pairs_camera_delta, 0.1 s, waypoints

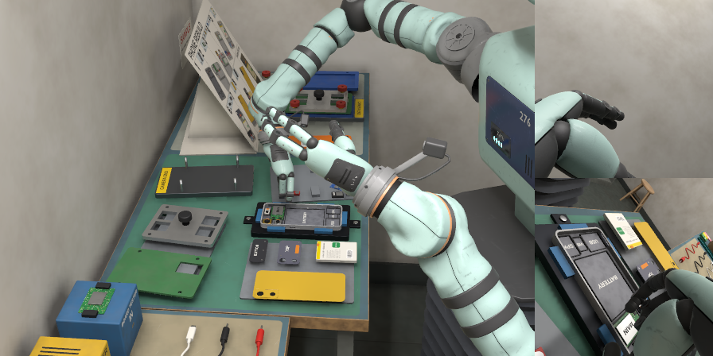R 38 38 1509, 3 85 53, 16 52 -84, 22, tips 13 15 91, 14 64 92, 5 36 61. L 46 -72 900, -37 -62 69, 84 9 53, 81, tips 13 10 103, 18 -89 104, 3 -89 105. Base. Camera 872, -4 -85 -53

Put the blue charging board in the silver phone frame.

R: position x=+53 y=-23 z=+32 rotation rx=-0.9 ry=-22.9 rz=-14.7 grip=+2 thumb thumb_x=+0 thumb_y=-2 thumb_z=+0 index index_x=-1 index_y=+1 index_z=+0 middle middle_x=+0 middle_y=+0 middle_z=+1 | L: position x=-1 y=+0 z=-1 rotation rx=+0.0 ry=-0.1 rz=+0.0 | base forward=+0 left=+0 turn_left=+0.0
